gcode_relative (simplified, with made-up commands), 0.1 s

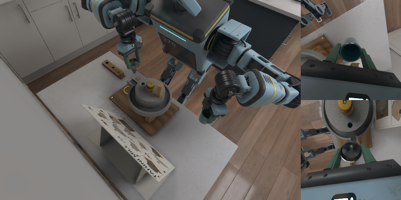R 412 -32 261, 0 20 -98, 100 0 0, 54. L 367 381 214, 0 -1 -100, 62 78 -1, 57. Base. Camera 836 445 864, -44 -37 -82, -69 73 4

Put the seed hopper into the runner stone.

T1 G91 G1 X2.5 Y19.3 Z1.6 A0.0 B0.0 C0.0 S49.9
T2 G91 G1 X0.0 Y0.0 Z0.0 A0.0 B0.0 C0.0 S52.8
